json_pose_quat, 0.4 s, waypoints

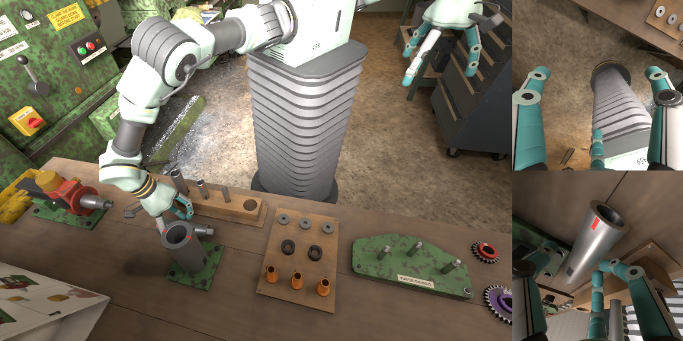R 200 -665 38, 21 27 -94, -69 72 5, 47, tips 0 -72 147, 10 6 147, -10 6 147. L 449 -60 358, 0 0 -100, 0 -100 0, 142, tips 0 82 147, 71 -41 147, -71 -41 147. Base. Camera 647 -686 641, -56 36 -75, 61 78 -8
{"right": {"position": [0.200, -0.665, 0.038], "rotation": [0.151, -0.360, 0.916, 0.089], "gripper": 0.047, "thumb": [0.000, -0.072, 0.147], "index": [0.010, 0.006, 0.147], "middle": [-0.010, 0.006, 0.147]}, "left": {"position": [0.449, -0.060, 0.358], "rotation": [0.001, -1.000, 0.000, 0.001], "gripper": 0.142, "thumb": [0.000, 0.082, 0.147], "index": [0.071, -0.041, 0.147], "middle": [-0.071, -0.041, 0.147]}, "base": [0.000, 0.000, 0.000]}

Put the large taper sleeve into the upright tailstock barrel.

{"right": {"position": [0.199, -0.665, 0.025], "rotation": [0.151, -0.364, 0.915, 0.090], "middle": [-0.010, 0.006, 0.146]}, "left": {"position": [0.449, -0.060, 0.359]}}
